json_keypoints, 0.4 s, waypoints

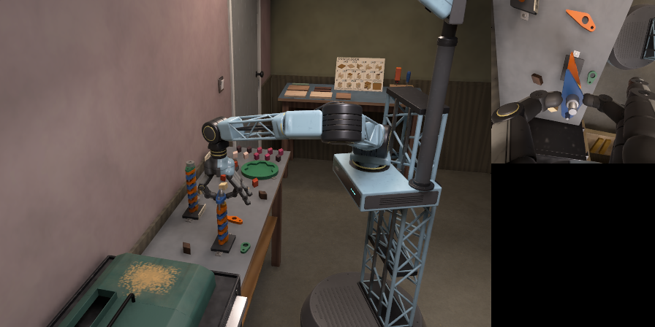R 675 95 216, -1 0 -100, -99 12 1, 32, tips 0 -30 158, 30 106 172, 0 25 160, -30 100 175. Base. Camera 708 1483 1017, -8 -90 -43, -99 10 -2
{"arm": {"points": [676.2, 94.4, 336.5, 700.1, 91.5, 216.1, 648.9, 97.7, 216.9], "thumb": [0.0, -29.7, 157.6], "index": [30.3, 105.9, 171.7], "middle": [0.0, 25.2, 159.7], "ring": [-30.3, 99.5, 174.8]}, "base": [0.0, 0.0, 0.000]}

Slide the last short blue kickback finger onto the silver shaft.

{"arm": {"points": [676.0, 94.5, 316.5, 692.8, 92.4, 196.3, 656.2, 96.8, 196.7], "thumb": [0.0, -13.0, 150.3], "index": [30.3, 107.3, 171.1], "middle": [0.0, -2.7, 144.7], "ring": [-30.3, 99.3, 174.9]}}
